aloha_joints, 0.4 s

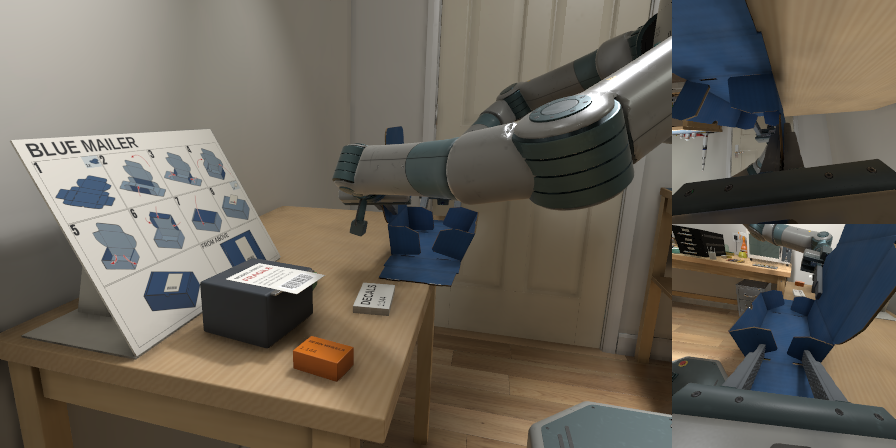R joints 70 50 -109 97 -17 31 -110, 538 -101 796, 0 91 -42, 100 0 0, 69. L joints 54 43 -68 85 -52 55 -75, 622 88 856, -4 -91 -42, 100 -1 -7, 3. Torso joints 687. Base. Camera 441 1036 1055, 30 -92 -24, -95 -31 0
[0.948, 0.742, -1.188, 1.478, -0.901, 0.964, -1.308, 0.02, 1.228, 0.872, -1.906, 1.698, -0.288, 0.546, -1.917, 0.54, 0.687, 0.000, 0.000, 0.000]

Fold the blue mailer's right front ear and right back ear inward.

[0.944, 0.743, -1.189, 1.482, -0.905, 0.954, -1.308, 0.00, 1.228, 0.806, -1.907, 1.720, -0.303, 0.465, -1.875, 0.54, 0.687, 0.000, 0.000, 0.000]
